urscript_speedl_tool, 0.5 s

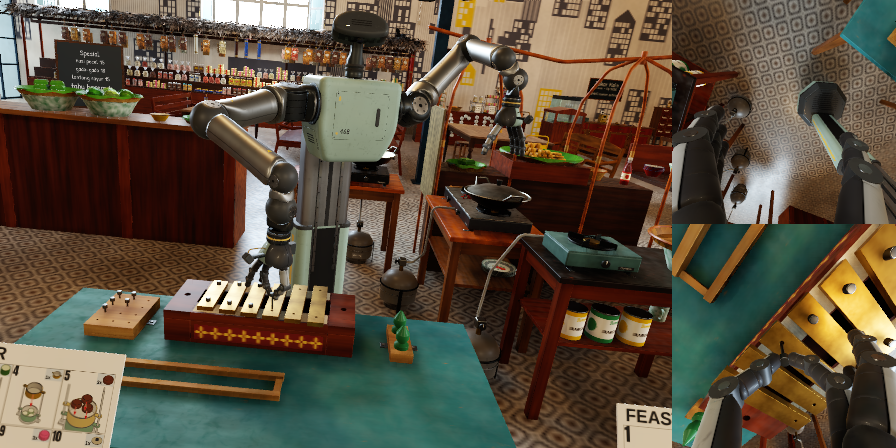R -115 561 1115, -5 100 5, -71 -7 70, 5, tips 0 -12 143, 23 78 145, 0 11 145, -23 78 145. L 591 212 1629, 0 100 0, -91 0 -42, 126, tips 0 76 145, 23 -74 147, 0 -74 147, -23 -74 147. Base. Camera 1517, 3 31 95, 100 -9 0

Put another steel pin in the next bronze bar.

speedl(in_tool([0.001, -0.002, 0.017, 0.00, 0.00, 0.00]), a=5) # right
rq_move(255) # right
set_thumb([0.000, 0.000, 0.000]) # right
set_index([0.000, 0.000, 0.000]) # right
set_middle([0.000, 0.000, 0.000]) # right
set_ring([0.000, 0.000, 0.000]) # right
speedl(in_tool([0.000, 0.000, 0.000, 0.00, 0.00, 0.00]), a=5) # left
rq_move(0) # left
set_thumb([0.000, 0.000, 0.000]) # left
set_index([0.000, 0.000, 0.000]) # left
set_middle([0.000, 0.000, 0.000]) # left
set_ring([0.000, 0.000, 0.000]) # left
set_base([0.000, 0.000, 0.000])
